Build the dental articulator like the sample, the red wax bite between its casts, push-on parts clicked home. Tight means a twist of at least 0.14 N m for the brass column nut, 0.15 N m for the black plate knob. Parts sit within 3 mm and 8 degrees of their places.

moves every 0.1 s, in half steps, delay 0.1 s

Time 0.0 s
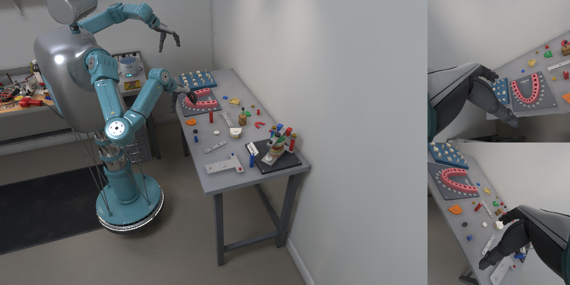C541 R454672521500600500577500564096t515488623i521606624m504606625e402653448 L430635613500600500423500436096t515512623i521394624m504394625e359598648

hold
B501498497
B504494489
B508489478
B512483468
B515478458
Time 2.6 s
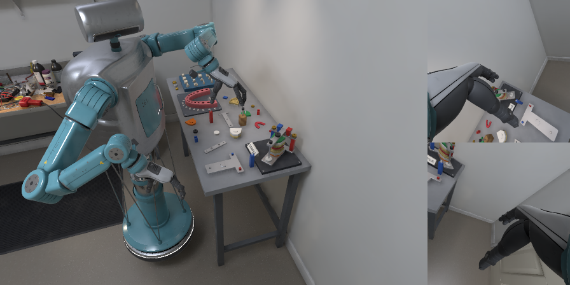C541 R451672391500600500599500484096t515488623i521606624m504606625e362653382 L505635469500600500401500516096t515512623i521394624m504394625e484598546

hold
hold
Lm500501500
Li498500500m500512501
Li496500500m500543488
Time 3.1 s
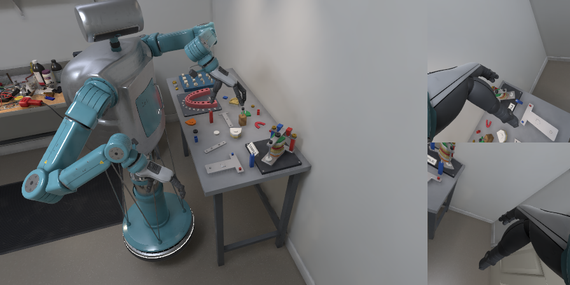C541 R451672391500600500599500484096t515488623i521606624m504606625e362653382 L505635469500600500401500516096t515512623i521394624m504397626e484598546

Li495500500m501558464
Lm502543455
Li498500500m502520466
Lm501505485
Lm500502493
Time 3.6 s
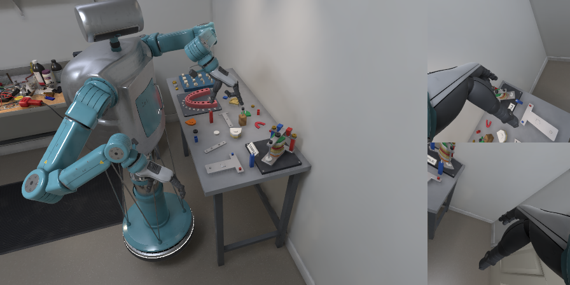C541 R451672391500600500599500484096t515488623i521606624m504606625e362653382 L505635469500600500401500516072t515512623i516395624m506456579e484598546

Lm500500495
L504508502500502500500t500495501i500505501
L511524505500506500500t500490501i500510501
L520548509500514500500t500488501i500511501
L531572513500526500500t500487500i500513500
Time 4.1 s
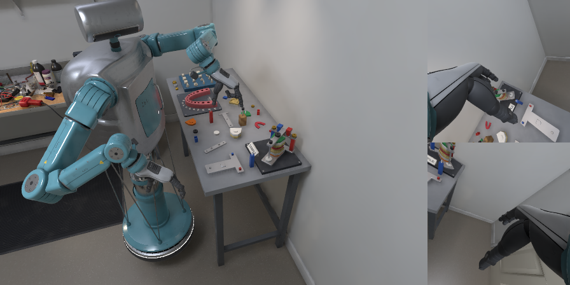C541 R451672391500600500599500484096t515488623i521606624m504606625e362653382 L507640470500600500402500521058t515503624i516404625m506456575e485601548

L539590516500536500500t500488500i500513500
L542600518500544500500t500487500i500513500
L543604520500552500500t500486500i500513500e504560558
L545604521500556500500t500488500i500512500e499556554
L546604519498558499500t500490500i500511500e496556542
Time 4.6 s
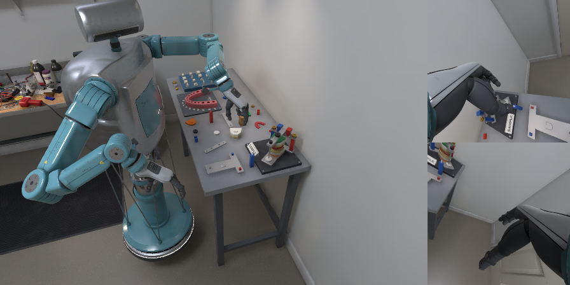C541 R451672391500600500599500484096t515488623i521606624m504606625e362653382 L518666475500600501419499559028t515483624i516425625m506456575e487617562

L546604519498560499500t500492500i500504500
L546606519500558500500t500498500i500504500
L546604519500556500500t500497500i499502500
L545602517498552499500t500493498i500509498m500500499
L545596517498544499500t500499500i500501500m500501500
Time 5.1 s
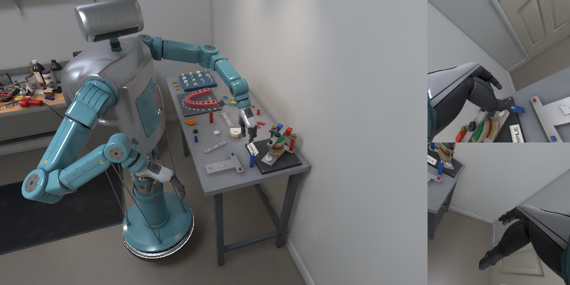C541 R451672391500600500599500484096t515488623i521606624m504606625e362653382 L530694480499600500458499591016t515475624i515433625m506456574e484633562

L535584515499534497500t501494499i501506499m500500499
L522566509501522498500t500502501i500497501m500500501
L511542505501512498500
L504518502501506498500i499496501
hold
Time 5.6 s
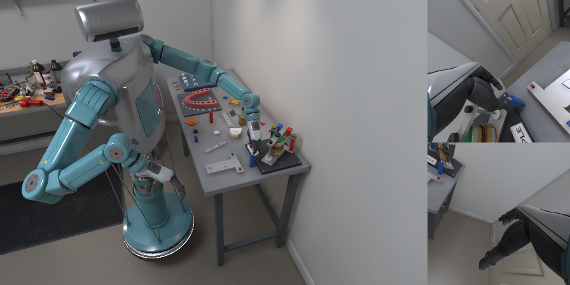C541 R451672391500600500599500484096t515488623i521606624m504606625e362653382 L535709482500600500475500597015t515475624i516432625m506457575e481642552

L500500500
hold
L499508502t500499500i500501500
L498524504
L498542504
L499552502500498500500
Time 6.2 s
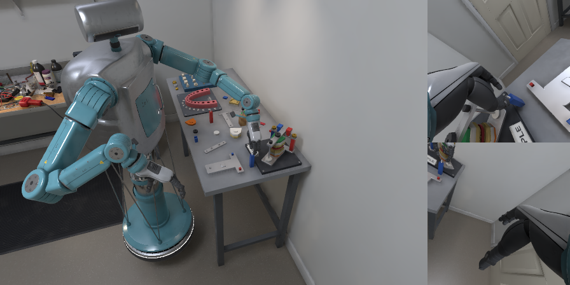C541 R451672391500600500599500484096t515488623i521606624m504606625e362653382 L535712482500600500476500597015t515474624i515432626m506457575e480644550

L502550501
L500542500
L500528500
L500512500
hold
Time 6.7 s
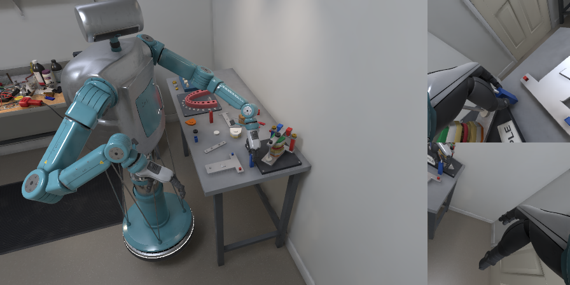C541 R451672391500600500599500484096t515488623i521606624m504606625e362653382 L535723483500600500475500597015t515474624i515432626m506457575e477648543

hold
L500500500t500497500i500503500
Lt500495500i500506500
Lt500495500i500506500
Lt500497499i500504499m500500499
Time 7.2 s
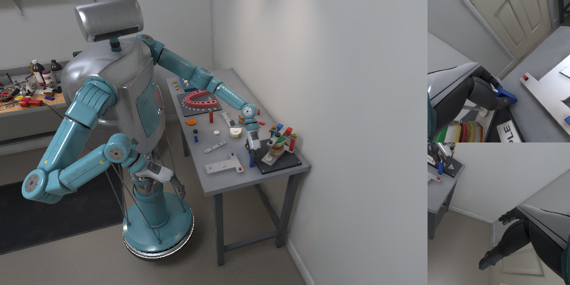C541 R451672391500600500599500484096t515488623i521606624m504606625e362653382 L535723483500600500475500597008t515470625i515437626m506457575e477648543

Lt501484496i502516495m500500497
Lt501480493i503520492
Lt502475491i504524490m500500497
Lt502478491i504521491m500500497
Lt502481493i502519492m500500497
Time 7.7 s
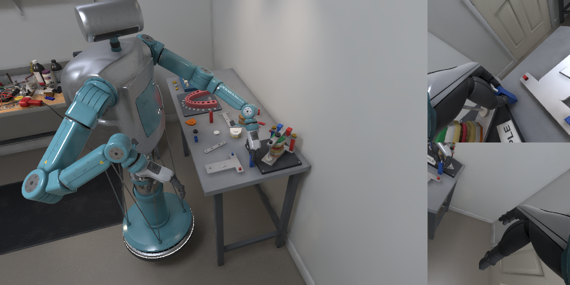C541 R451672391500600500599500484096t515488623i521606624m504606625e362653382 L535723483500600500475500597003t514466624i521440625m506456571e477648543

Lt504484494i498516493m500500497
Lt505486496i500514495m500500497
Lt505487497i501512496m500500497
Lt503488496m500500497
L500498500t502490497i501510497m500500497
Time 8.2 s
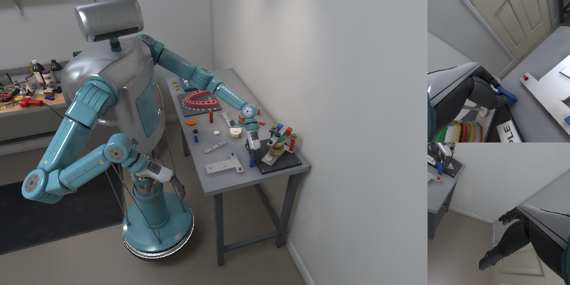C541 R451672391500600500599500484096t515488623i521606624m504606625e362653382 L535723483500600500475500597005t516467624i516440625m506456566e477648543

L499480502t501492498i501508498m500500497
L496462505i501507498m500499498
L479460519500496500500t500493498e520480587
L459468535497492501500t500494498i501506498m500499499e517478609
L444476546497490503500t500495498i501505498
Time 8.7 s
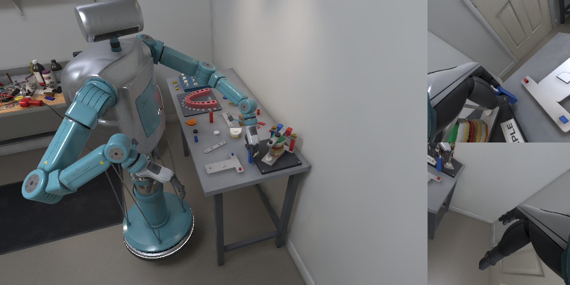C541 R451672391500600500599500484096t515488623i521606624m504606625e362653382 L531715486501600500472500596006t516468624i516439625m506455563e480645560

L430482553497488503500t500495499m500500501
L420488562497488503500t501492498i501508498
L428498552497490503500t501486496i502514496
L448506535497494503500t502480493i503519493
L473508517t502482494i503517493
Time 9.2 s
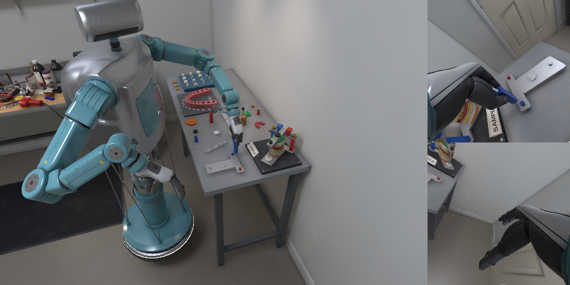C541 R451672391500600500599500484096t515488623i521606624m504606625e362653382 L514713500500600497463503593005t516467624i516440625m507455564e476642584

L491504505t501485495i502514495m500500499
L498500499501500503500t501487496i502512496
Lt501488497
Li502511497
L500500500500502500500t500490497i501510497
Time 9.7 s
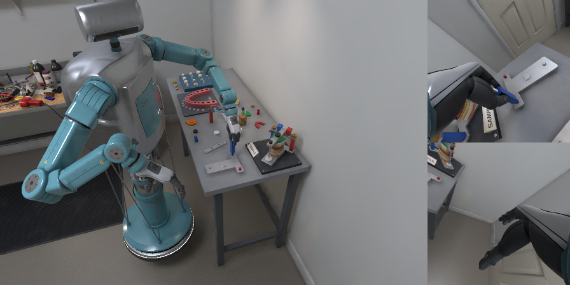C541 R451672391500600500599500484096t515488623i521606624m504606625e362653382 L513714500498600497463502593005t516468624i516440625m507455563e476642585

L500502500501512498500t500492498i501508498
L498502499502524494500t500494498i501506498
L498502499502520496500t500496499i501505499m500500501
L500506500t500497499i501504499m500500502
L500512500t500497499i500503499m500501504
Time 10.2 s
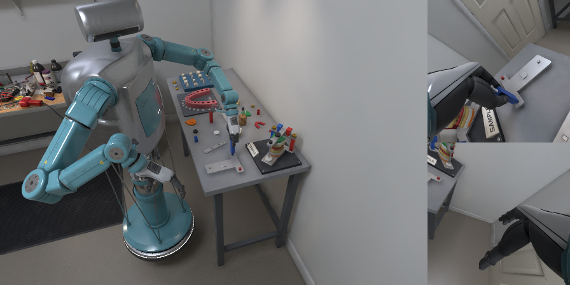C541 R451672391500600500599500484096t515488623i521606624m504606625e362653382 L512715500500600498475502597006t516468624i516439626m507455564e476642584

L500518500t500498500i500503499m500501504
L500522500m500501504
L500522500t500495499i501505499
L500514500m500500501
Lt500496499
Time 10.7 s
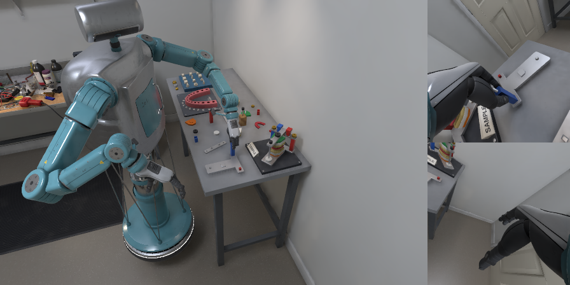C541 R451672391500600500599500484096t515488623i521606624m504606625e362653382 L513719500500600498474502597005t516468625i516439626m507457568e476644583

Li500503499
Lt500497499m500500501
Lt499496499i500504499m500500502
Lt501488497i502511497m500500501
Lt502478493i504521492m500499499
Lt503470487i506529486m500500497
Lt502472488i504528487
L499508502t502475490i504525489m500500497
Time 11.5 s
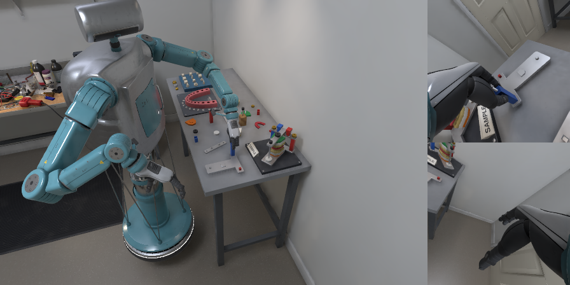C541 R451672391500600500599500484096t515488623i521606624m504606625e362653382 L513719500500600498474502597003t516466624i516440625m507456568e476645583

L499514502t502476491i504524490m500500497
L498522504t502478492i503523491
L498528504t502480493i504521492m500499498
L498534506t501482494i502519493m500499498e499508493
L496536505t500482494i501517493
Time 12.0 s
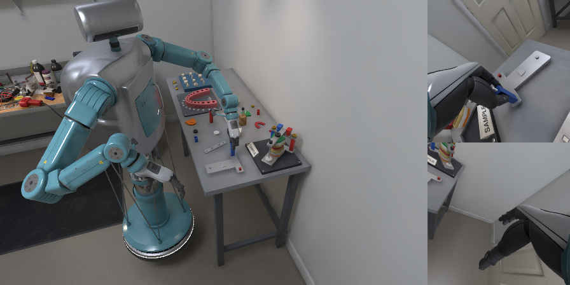C541 R451672391500600500599500484096t515488623i521606624m504606625e362653382 L513720500501600497474503597004t517467624i518441625m507456564e476645582

L497528503i501517494
Lt501483494i503516494
L498512506t501480493i503518493
L498504504t501479493i503519493
L499498502t502476491i504522491
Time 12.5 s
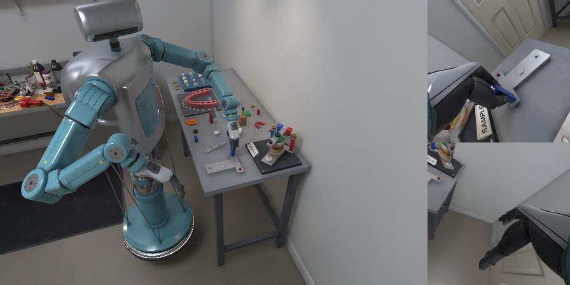C541 R451672391500600500599500484096t515488623i521606624m504606625e362653382 L513722500500600498475502597005t516468624i516441625m507455563e476645582

L499492502
L499492502t502477492i504521491
Lt502479493i504520492
hold
Lt501482494i502518493
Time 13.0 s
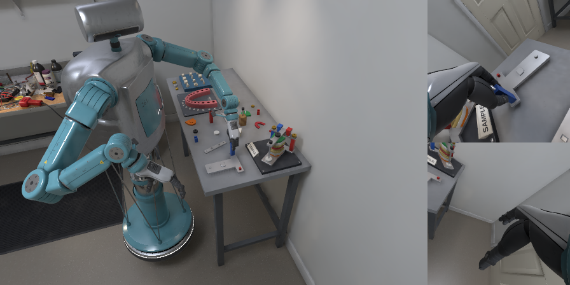C541 R451672391500600500599500484096t515488623i521606624m504606625e362653382 L513721501500600498474502597005t517467624i518440626m507455563e476645582

Lt499483494i500517493
Lt500479492i501521491
L501502498t501474490i504525489
L501504498t503473489i505526488
L498510499
L497516501
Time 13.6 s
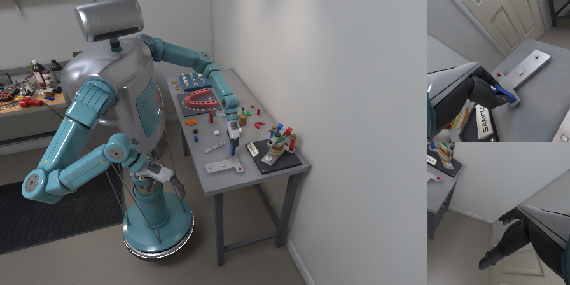C541 R451672391500600500599500484096t515488623i521606624m504606625e362653382 L513722501500600498474502597004t516468624i516441625m507455563e476645582

L497522501
L498528504
L497536507t503472488
L497542507t503470487i505527487
Lt503468486i505529486
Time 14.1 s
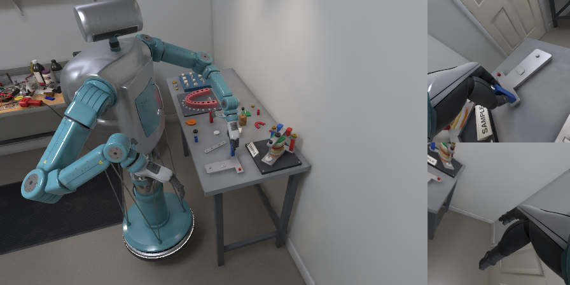C541 R450672391500600500599500484096t515488623i521606624m504606625e362653382 L513722500501600497474504597005t516468624i516442625m507455562e475646581

L494538508t503464484i506531484
L495528507t504462482i507533482
L495518507
L496510505t504463483i507532483
L498506506t504464483i507531483
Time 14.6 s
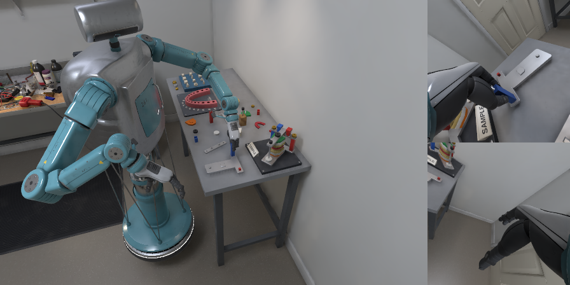C541 R451672391500600500599500484096t515488623i521606624m504606625e362653382 L513722500501600497474503597004t516468624i516442625m507455562e476646582

L498506504t503466485i506530484
L498506504t503468486i506529485
Lt503470487i505527487
Lt503471488i505526488
Lt502479493i503519493
L498504504t500494498i500506498
L498502504t500501500i500499500
